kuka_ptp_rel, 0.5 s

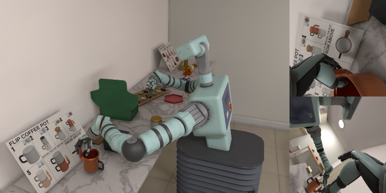R joints 48 54 -20 118 150 -56 -52, 421 -56 265, 7 81 -58, -25 58 78, 81, tips 12 -14 102, 17 91 104, 3 93 104. L joints 57 78 -47 104 65 -78 53, 594 393 89, 7 42 -90, -99 16 0, 30, tips 15 -17 105, 18 -59 105, 3 -59 105. Torso joints 173. Base. Camera -120 1182 832, 38 -83 -40, -91 -40 -3

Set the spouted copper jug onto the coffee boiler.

R: PTP_REL {A1 -8.33, A2 -11.21, A3 5.23, A4 -0.24, A5 -4.26, A6 5.40, A7 8.07}
L: PTP_REL {A1 1.23, A2 4.80, A3 5.01, A4 5.43, A5 17.54, A6 1.90, A7 5.75}
L: GRIP(14.0)
L: SET_thumb({thumb_x 0.4, thumb_y -8.7, thumb_z -4.0})
L: SET_index({index_x -0.2, index_y 5.5, index_z -1.9})
L: SET_middle({middle_x 0.4, middle_y 3.0, middle_z -0.8})
